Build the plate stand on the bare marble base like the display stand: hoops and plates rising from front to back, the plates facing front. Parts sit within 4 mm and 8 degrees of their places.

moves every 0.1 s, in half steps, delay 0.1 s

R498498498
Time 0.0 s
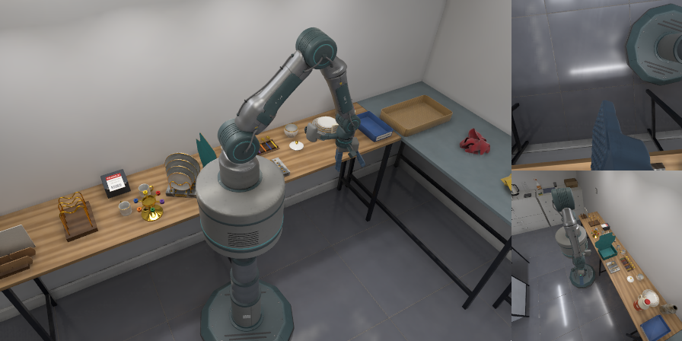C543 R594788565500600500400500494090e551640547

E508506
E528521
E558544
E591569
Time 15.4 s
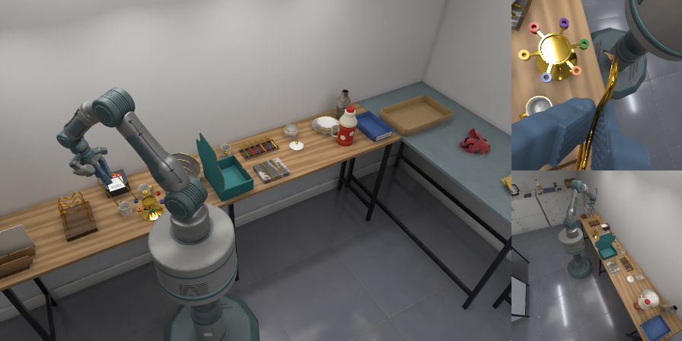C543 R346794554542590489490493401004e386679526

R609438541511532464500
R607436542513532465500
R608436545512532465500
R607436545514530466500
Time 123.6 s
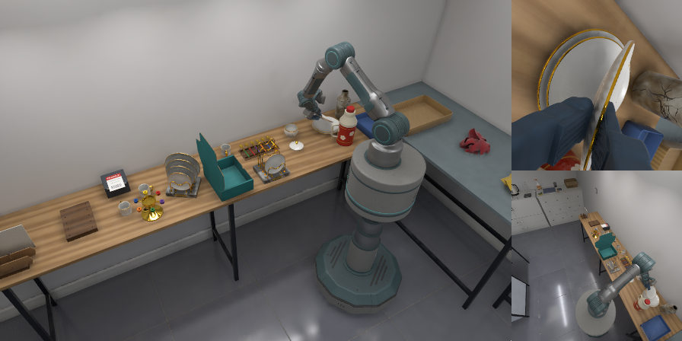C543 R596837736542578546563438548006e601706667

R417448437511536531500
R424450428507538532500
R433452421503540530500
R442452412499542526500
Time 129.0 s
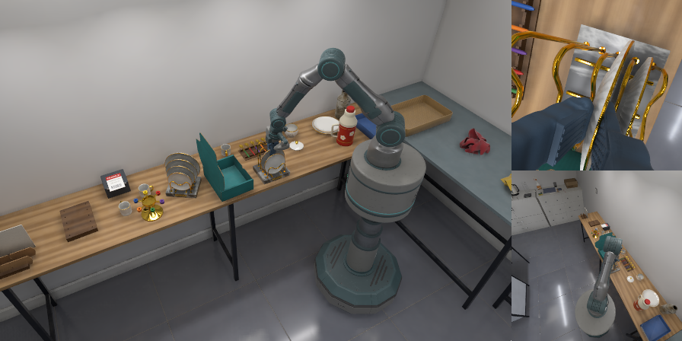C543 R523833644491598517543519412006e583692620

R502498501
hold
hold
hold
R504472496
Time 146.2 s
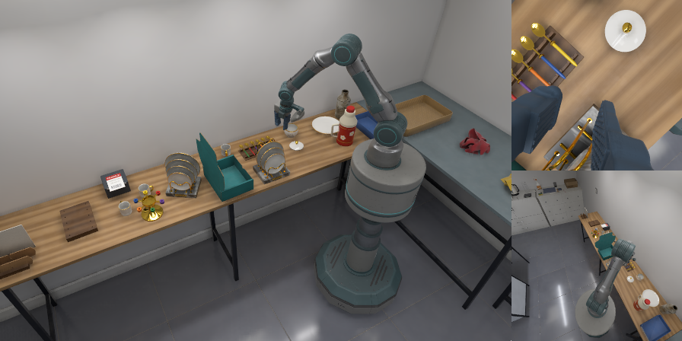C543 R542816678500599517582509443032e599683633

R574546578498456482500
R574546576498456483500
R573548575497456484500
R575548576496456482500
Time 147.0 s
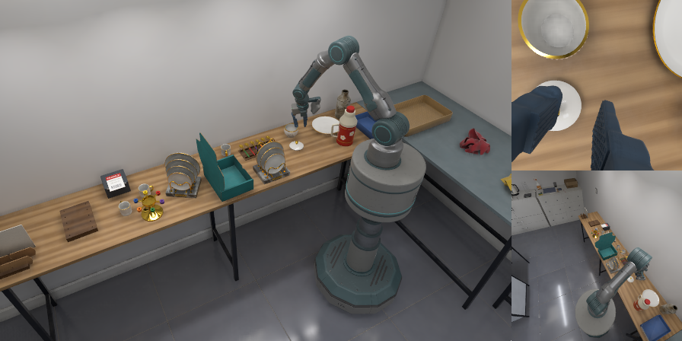C543 R573837711514598514599486504032e602696658

R573546576496456483500
R573546577495458483500
R571546573497458482500
R564540565497462486500
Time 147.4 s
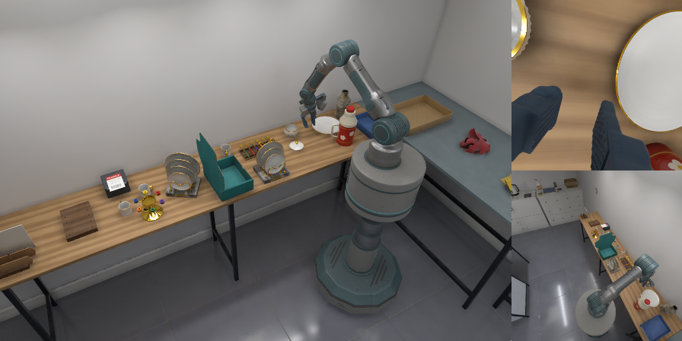C543 R589847728521597515590475535032e606706671

R552532554497468488500
R536520539498478490500
R521510522499486495500
R509502508
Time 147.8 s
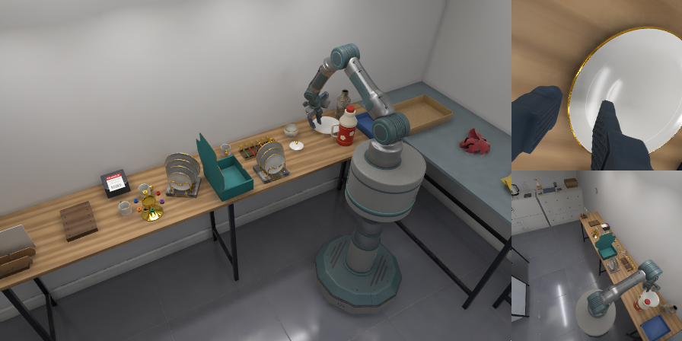C543 R598854739525595517579470553032e610714679

hold
hold
hold
hold
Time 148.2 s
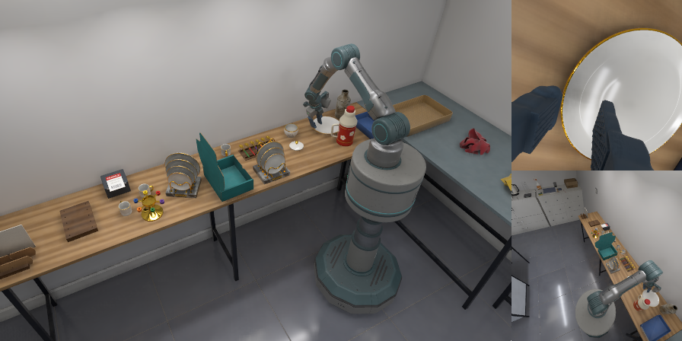C543 R599854739525595517578470554032e610715680

hold
R499496494
hold
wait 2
R503514499501500498500
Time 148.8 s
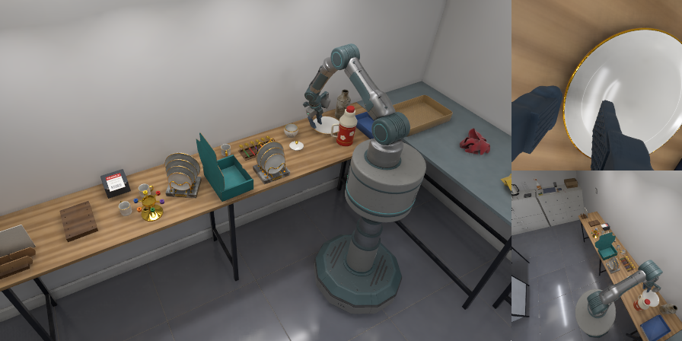C543 R599854739525595517578470554032e610715680

R506532502
R506538502
R506528502
R506520499502500501500
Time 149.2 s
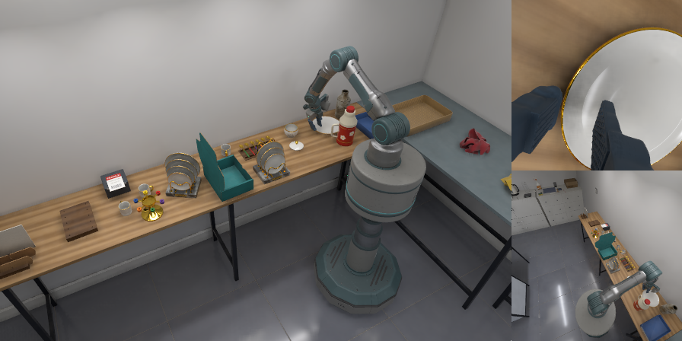C543 R600860740526595517578469554032e609719682

R503514499
R503510499
R503506499
R504504498
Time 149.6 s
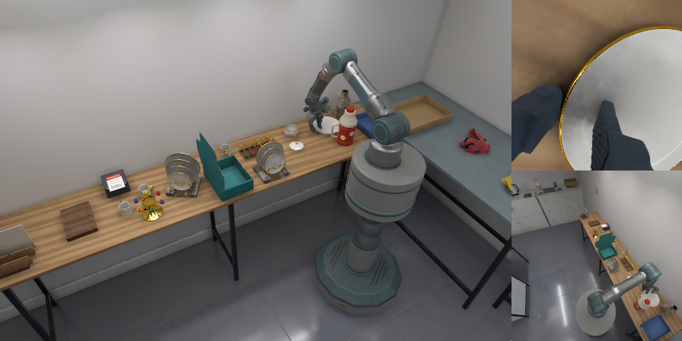C543 R600864740526595518578469554032e609722683

R504502498
R503502499
R503502499
R503502499
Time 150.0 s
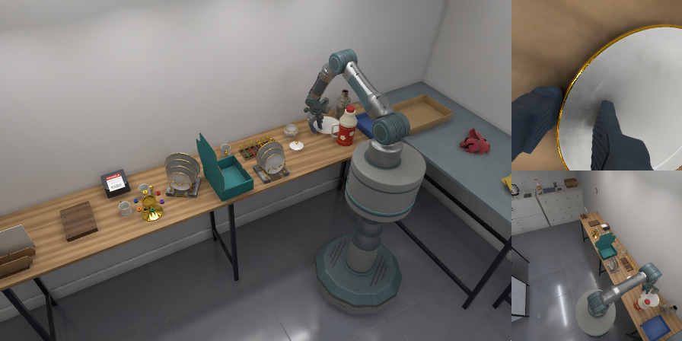C543 R601865740526595518578469554032e609723684

R501502498
hold
hold
R501500498500500500468
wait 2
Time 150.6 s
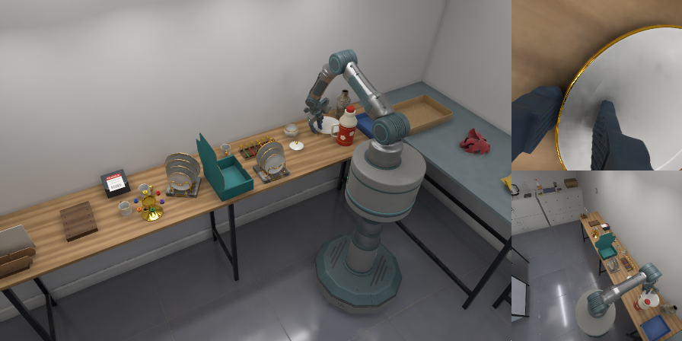C543 R601866740525595518578469554032e609724684

hold
R502502497
hold
hold
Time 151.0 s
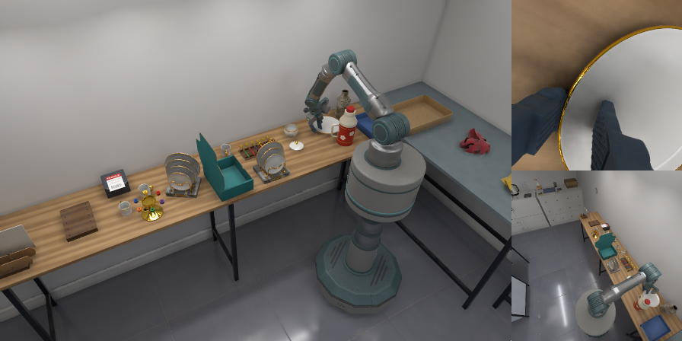C543 R601865741527594519578467553028e609724684

hold
R503496495505500493500
R505486496510500482500
R504480498515500474500
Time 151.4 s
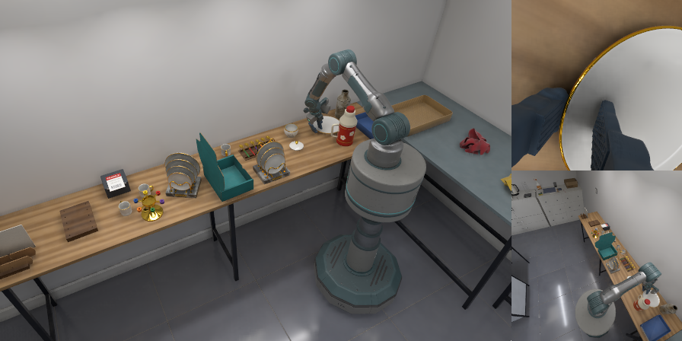C543 R601865741529593521577464553026e608724683

R506474499520500470500
R506470499522500469500
R504468501523498467500
R503468499521498469500
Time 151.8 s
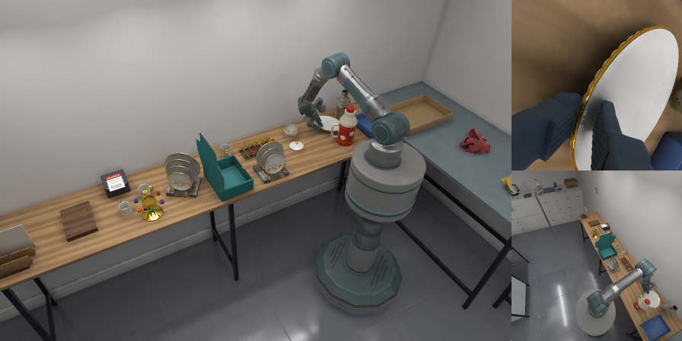C543 R602860741549580534566440545013e599726679

R503468499520500470500
R501470498514500480500
R504474498
R506464502495500511500
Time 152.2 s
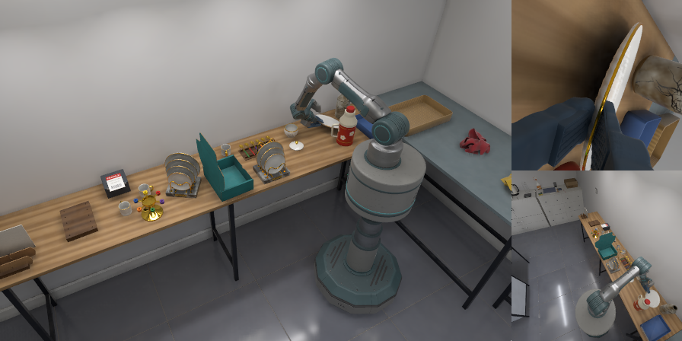C543 R603854742565562544551422536005e592731676

R509452504486500524500
R512442504476500535500
R514436505471500538500
R513436506471502541500
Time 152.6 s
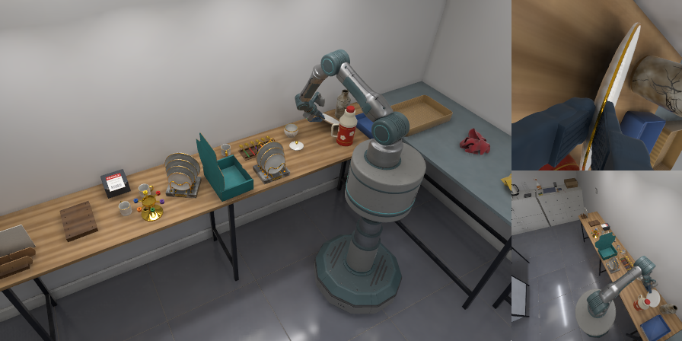C543 R604846742554576537562434543004e601718675

R511442505473502539500
R508452506480500532500
R504456505487500523500
R496450502497504515500
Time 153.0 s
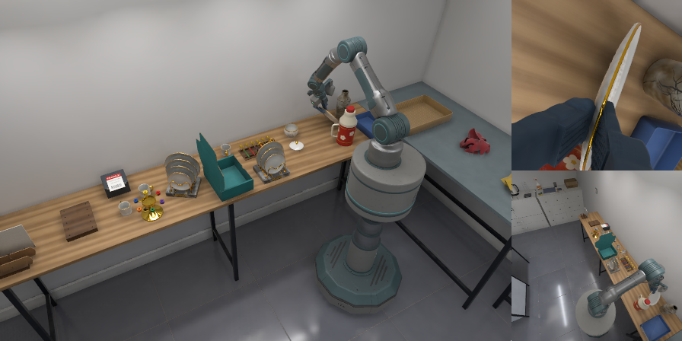C543 R606834744530593521577464553004e617703675

R481440499505508513500
R453436488513516516500
R425438473516524523500
R407442456517530526500
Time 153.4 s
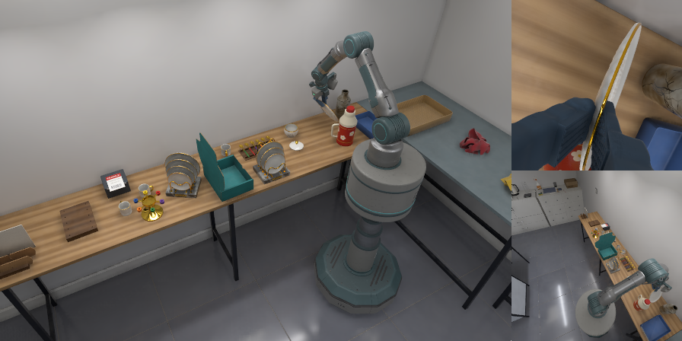C543 R602824744519596521584473547004e620695669

R406444443515534526500
R413444430509538524500
R420442421502538522500
R429440414499540518500
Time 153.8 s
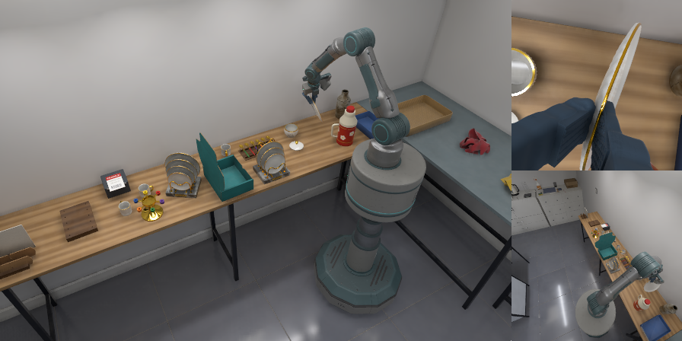C543 R583812733507596528596486523004e617686657

R434438410497542516500
R438436407496542514500
R438436406496542514500
R436436408497540514500
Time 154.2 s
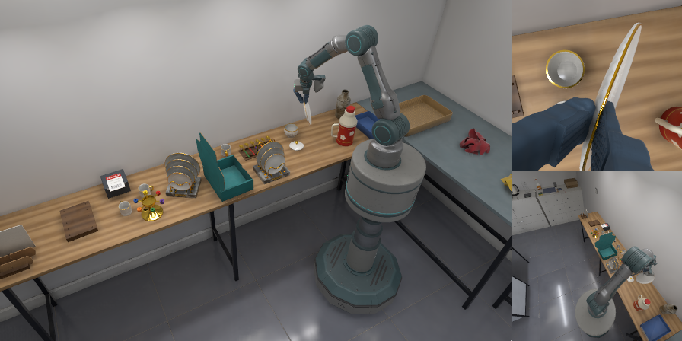C543 R568800715503597525600498493004e616678644

R433438411498540514500
R429438411497542515500
R427442412496542516500
R427444411498540516500
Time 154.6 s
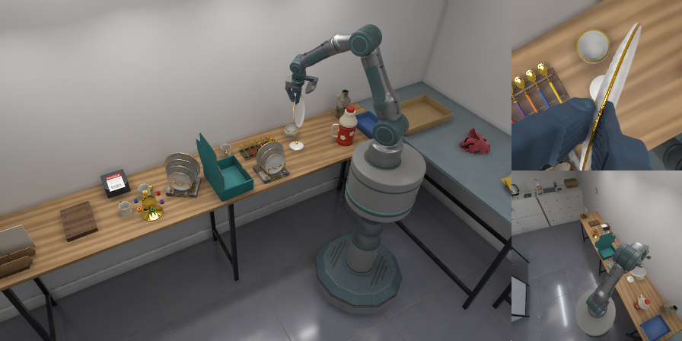C543 R554788696500597522593508464004e617673632

R427450409497540517500
R430454404495542515500
R431462400494542512500
R433472397492542512500
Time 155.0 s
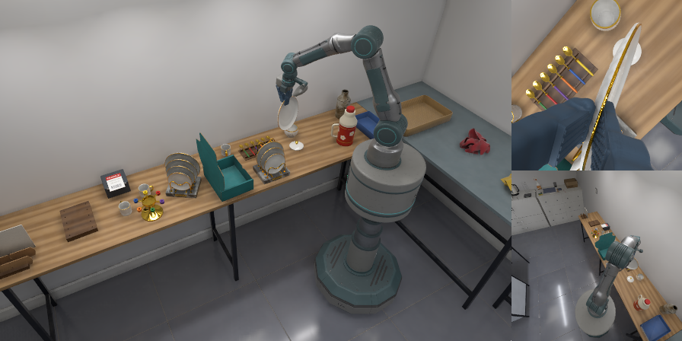C543 R539778677495598521576517438004e616671623

R437482397490542510500
R446494403488538508500
R454502417489530504500
R471506441492520505500
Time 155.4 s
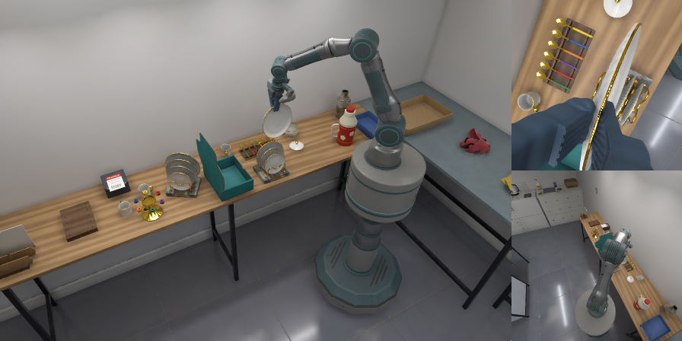C543 R525774656494599516553516417004e611672617

R483504465495514504500
R497500485
R502498496
hold
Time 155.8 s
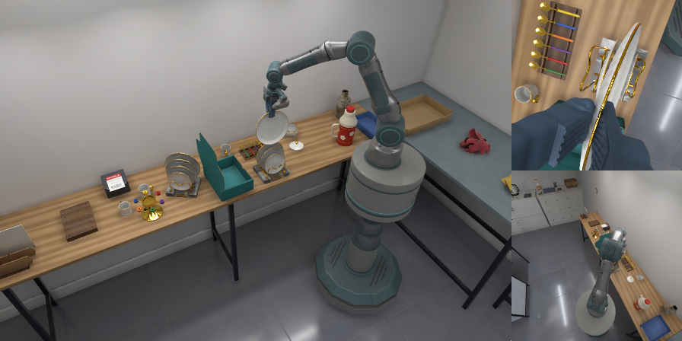C543 R521775647494599513543514411004e609673615

hold
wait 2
R505496503
hold
hold
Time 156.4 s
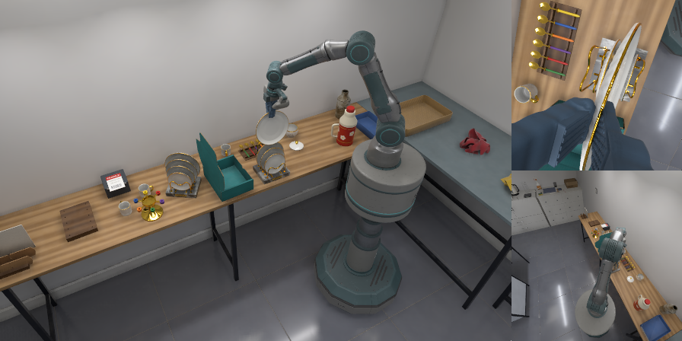C543 R521776647494599513544514411004e609673615

hold
R491498522502500501500
R481502544505500503500
R474508558507498504500
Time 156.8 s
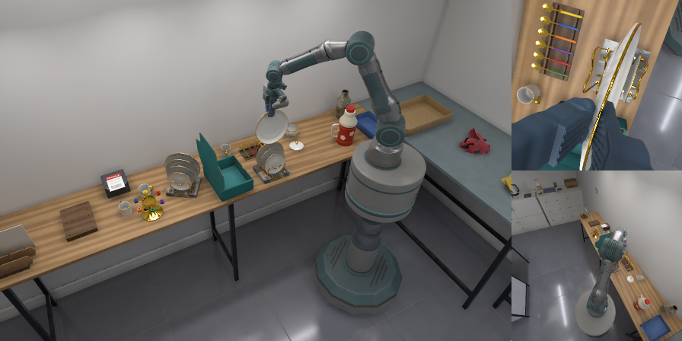C543 R520776650493599514543515411004e608673616

R474512552509498504500
R487526531
R496542512504500502500
R504552500
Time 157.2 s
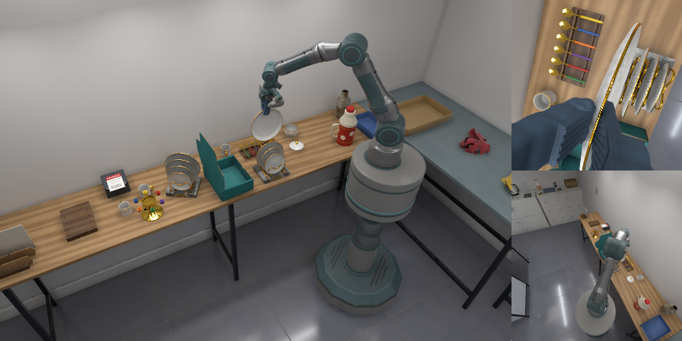C543 R515781659491598518544520412004e603677619

R505554494
R506554492
R505554494
R508552493
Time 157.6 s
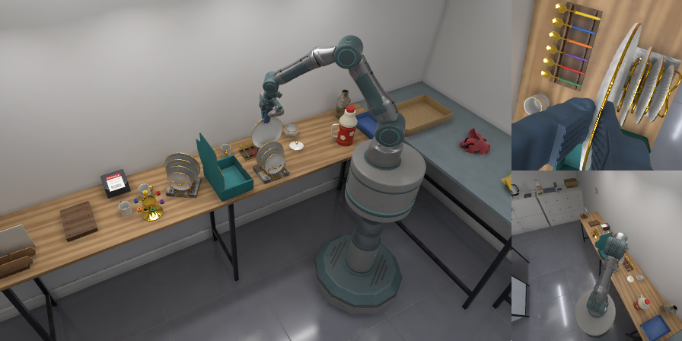C543 R515793658491598519544521412004e599679620

R508552493
R506552492
R505554494
R504554496
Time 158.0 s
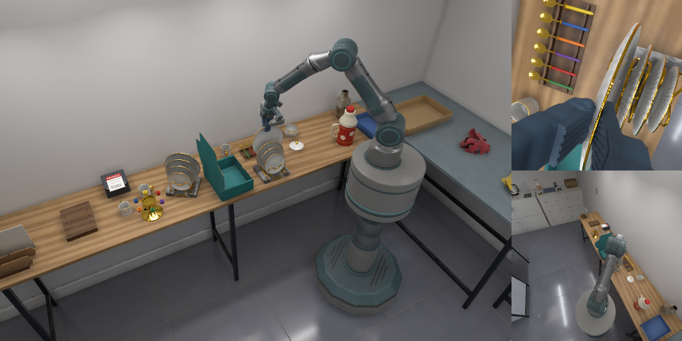C543 R516806657491598518544521412004e594683622

R504554496
R504548496
R504538496
R506526496
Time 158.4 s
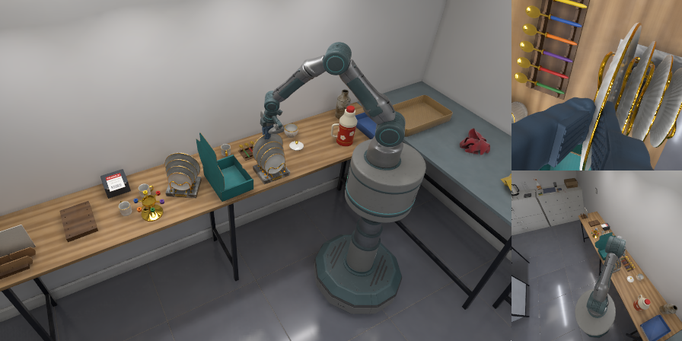C543 R516817656491598518544520412004e589688623

R504516497
hold
hold
hold
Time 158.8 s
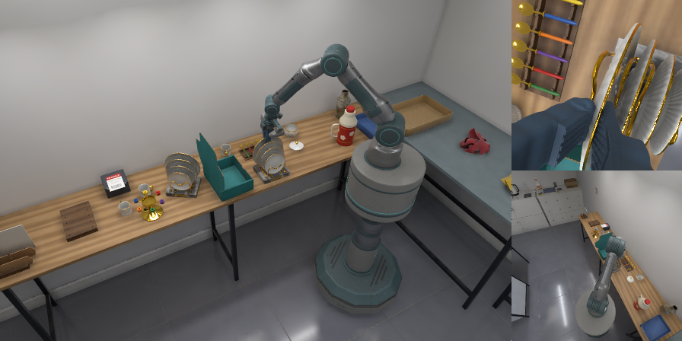C543 R516821656491598518544520412004e587690623

R504498500500500500511
hold
hold
R502498501
hold
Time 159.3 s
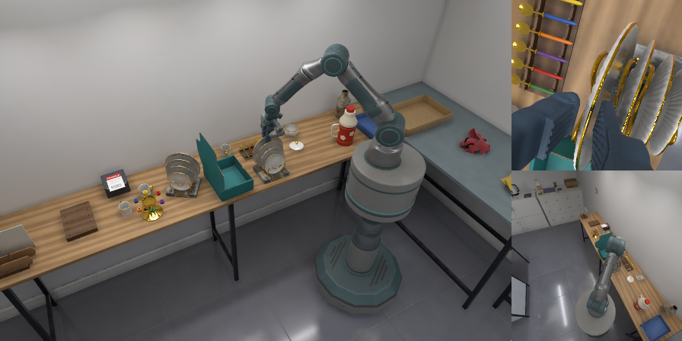C543 R517821656491598518544520412017e587690624

hold
hold
R505470494
R509442487500500500528
R518424469
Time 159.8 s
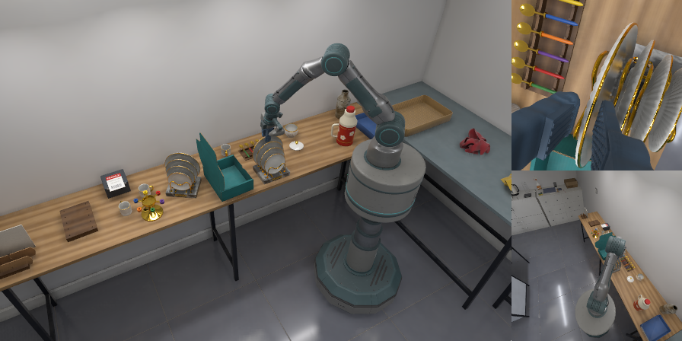C543 R517817655491598518544520412017e587689623

R526424453
R530430441
R532440436
R528456449
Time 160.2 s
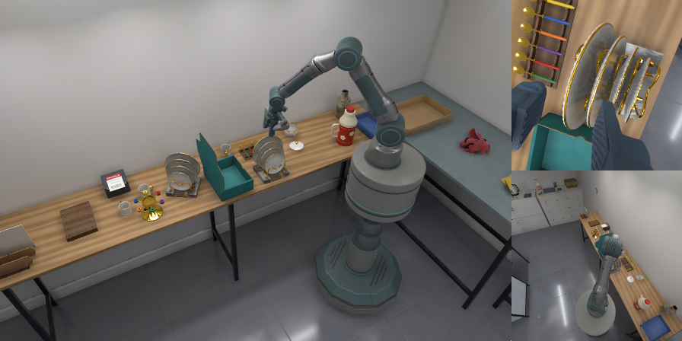C543 R522803645491598519544521413045e598679616

R520470465
R511484483
R506492492
R505496498500500500500
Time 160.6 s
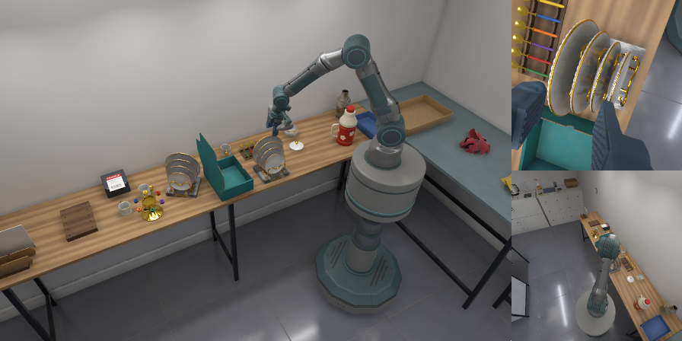C543 R525797638491598519544521412045e604675612

hold
hold
hold
hold
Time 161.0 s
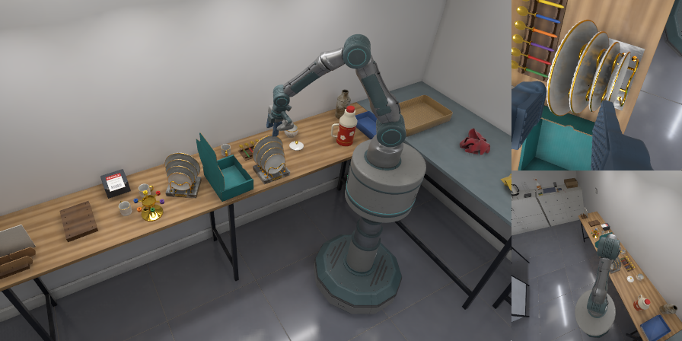C543 R525797638491598519544521413045e604675612

hold
hold
hold
hold
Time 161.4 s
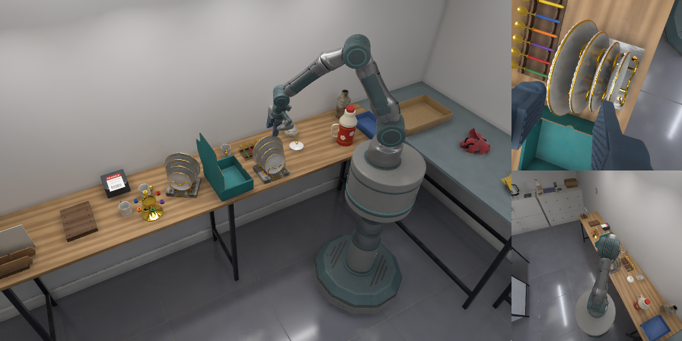C543 R525797638491598519544521413045e604675612

hold
hold
hold
hold
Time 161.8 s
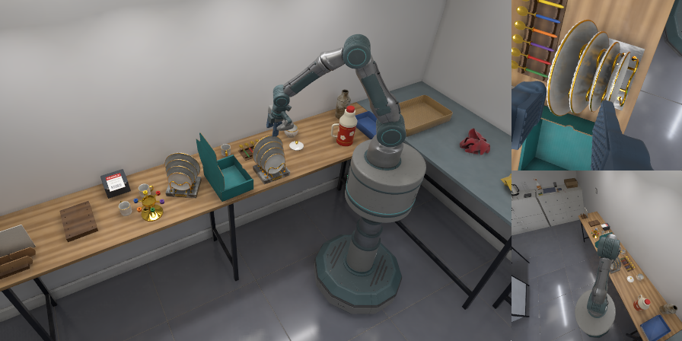C543 R525797638491598519544521413045e604675612

done
